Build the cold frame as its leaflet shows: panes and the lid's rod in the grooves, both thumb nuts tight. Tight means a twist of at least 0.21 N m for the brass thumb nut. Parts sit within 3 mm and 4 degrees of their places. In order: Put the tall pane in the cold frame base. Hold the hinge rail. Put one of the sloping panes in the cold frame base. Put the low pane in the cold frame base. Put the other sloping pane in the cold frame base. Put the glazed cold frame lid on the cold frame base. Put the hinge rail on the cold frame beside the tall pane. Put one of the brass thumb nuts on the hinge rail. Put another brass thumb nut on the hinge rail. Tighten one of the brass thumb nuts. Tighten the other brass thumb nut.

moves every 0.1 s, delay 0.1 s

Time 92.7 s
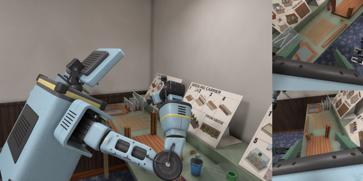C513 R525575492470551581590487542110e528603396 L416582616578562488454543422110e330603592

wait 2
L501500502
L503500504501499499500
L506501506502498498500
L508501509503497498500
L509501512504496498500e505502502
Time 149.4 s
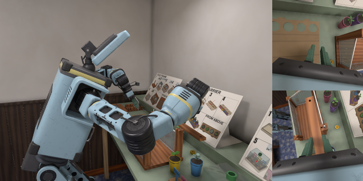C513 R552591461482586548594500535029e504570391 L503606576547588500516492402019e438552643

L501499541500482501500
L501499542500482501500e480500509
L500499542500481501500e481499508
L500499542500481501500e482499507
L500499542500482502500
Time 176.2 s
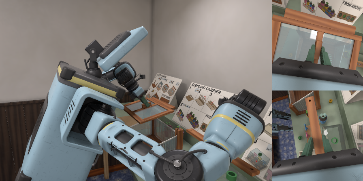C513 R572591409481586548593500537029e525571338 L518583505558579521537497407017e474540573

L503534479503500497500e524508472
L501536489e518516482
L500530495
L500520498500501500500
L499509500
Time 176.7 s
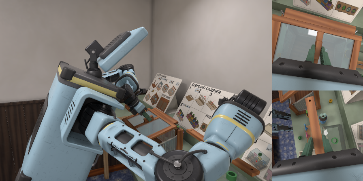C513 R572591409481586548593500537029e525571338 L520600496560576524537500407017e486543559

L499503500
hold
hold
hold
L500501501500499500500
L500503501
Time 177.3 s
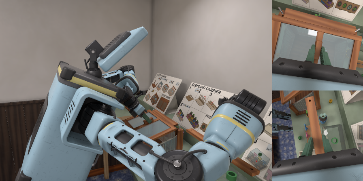C513 R571591409481586548593500537029e525571338 L520602496561576524537500407017e486545559

L500505500
L500505500
L500505500
L500505500
L500505500
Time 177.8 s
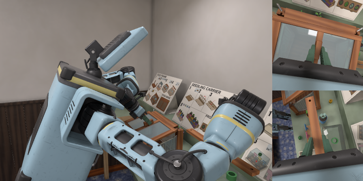C513 R571591409481586548593500537029e525571338 L520605496560576524537500407017e487547559

L500505500
L500505500
L499505500
L499505500
L500504500
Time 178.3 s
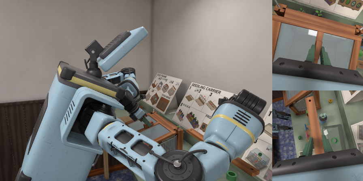C513 R571591409481586548593500537029e525571338 L520608496560576524537500407017e488549559

L500504500
L500505500
L500505500
L500504500
hold
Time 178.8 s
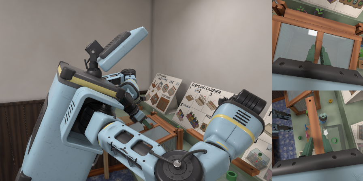C513 R571591409481586548593500537029e525571338 L520611496560576524537500407017e488551559

L500499500
hold
hold
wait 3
L500500500500500499523
hold
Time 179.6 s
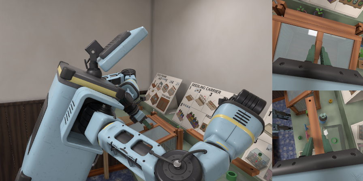C513 R571591409481586548593500537029e525571338 L520611496560576524537500407017e488551559

hold
L499501501
L499500501
R499499505 L500494500
R497499513 L500487500
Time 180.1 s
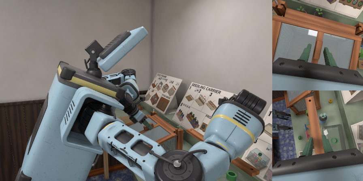C513 R571591409481586548593500537029e525571338 L520611497561576524537500407040e488551559

R493498525 L500476501500499501500
R490497536 L499467502499498501500
R489497544 L495469507497495503500
R488497548 L491478513494492505506
R487496551 L489489517491490507500e484497522
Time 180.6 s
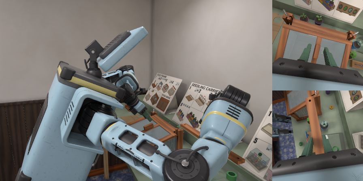C513 R567590424481586548593500537029e531574345 L518598498558578525541498409040e485544561

R487496551500499500500 L488499519490489508500e483503524
R487496550 L487505519490488508500e483508525
R487496550 L487508519490488509500
R487496550 L487508519490488509500
R487496550 L487508519490488508500
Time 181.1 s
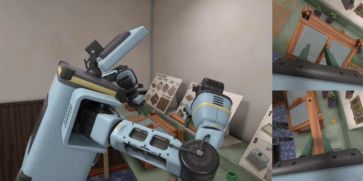C513 R559588452480586547593500538029e542577363 L512597507542589519559489420046e475547573

R487496550 L487508518490488508500
R487496550 L486508518490488509500
R487496550501499500500 L487507518490488509500
R487496550 L487507518490489508500
R487496550 L487507518490488508500
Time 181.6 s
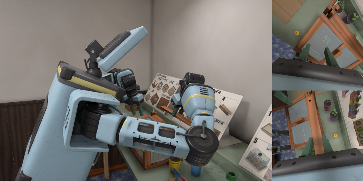C513 R550586479480586547592500538029e550576386 L504601517524597508578486439046e462554585

R487497549500500500500 L487507518490488508500
R488499546 L487507517490488509500
R490503541 L487507517490489509500
R492511531 L487507517490489508500
R495520520 L487509517490488508500
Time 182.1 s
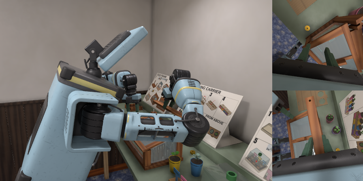C513 R542585504480586547592500539029e551574410 L497605527509599492591488460046e446560594

R498522510 L488515516491488509500
R499518503 L488521516491488509500
R499510500 L490530514492490507500
R500503500 L491538511493493505500e479512503
L495541506496496503500
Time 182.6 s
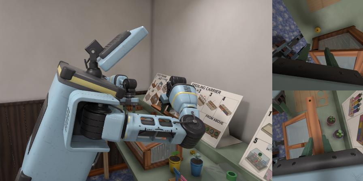C513 R541595510480586547592500539029e550578413 L490615536498597475598497482046e430567597

L498540503499498501500
L500532500
L500522500
L500511500
hold
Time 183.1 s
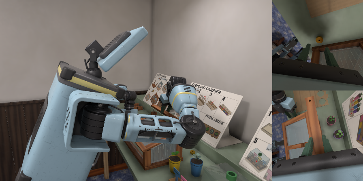C513 R541595510480586547592500539029e550578413 L489634538497596471599499486046e427573597

L500500500
L500500500
hold
R500501499
R500502499
R500503499499499500500
R500503499
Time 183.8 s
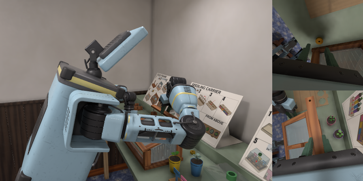C513 R541595510480586547592500539029e550579413 L489635538497596471599499486046e427573597

R500502500
hold
R500502500
R499504500
R500505500
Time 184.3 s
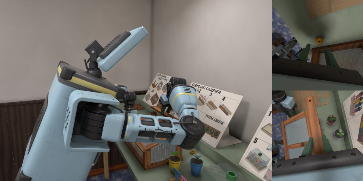C513 R541597510480586546592500540029e550579413 L489635538497596471599499486046e427573597

R500506500
R500506500
R500505500
R500505499
R500506499
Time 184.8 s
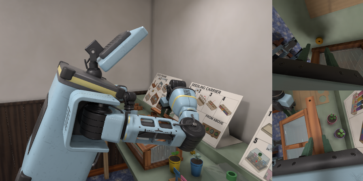C513 R541600510480586546592500540029e549581413 L489635538497596471599499486046e427573597

R500506500
R500505500
R500505500
R500505500
R500503500
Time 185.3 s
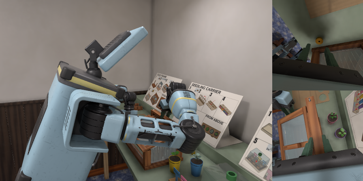C513 R540603510480586546592500540029e549582412 L489635538497596471599499486046e427573597

hold
R500500500500500500500
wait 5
R500500500500500500519
R500500500499500500500
hold
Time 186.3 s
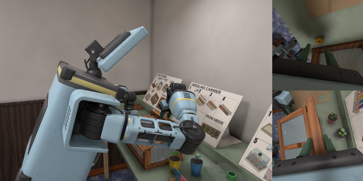C513 R540603510480586547592500540046e549583411 L489635538497596471599499486046e427573597

hold
hold
R501494500
R500487500
R501479499
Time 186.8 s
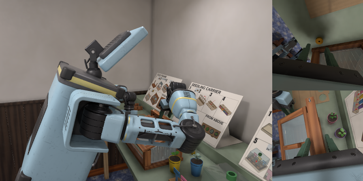C513 R541601510480586546592501540048e549582412 L489635538497596471599499486046e427573597

R503474498500501500500
R510479494498503499500
R519492488496505499500
R530504481495508499500
R540511475493511499500
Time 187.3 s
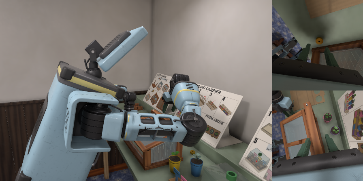C513 R547593506483588544594501534048e550575412 L489635538497596471599499486046e427573597

R545516472492513499500
R545520472492513499500
R541528475492511498500
R536535478493510498500
R527543483495508499500
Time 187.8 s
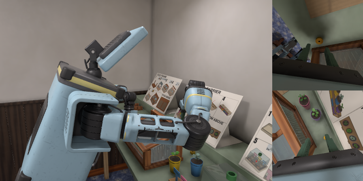C513 R571604493495594533599501512048e551575405 L489635538497596471599499486046e427573597

R519549488497506499500
R511551493498503499500
R505550497
R501540499
R499526500
